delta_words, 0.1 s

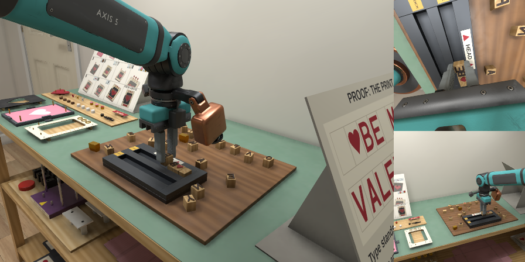R -60 292 590, 0 100 0, 66 0 75, 23. Camera 351, 1 37 93, 100 -3 0

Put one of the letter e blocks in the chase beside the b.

R right 1 down 8 near 1 tipaway 0 close 23
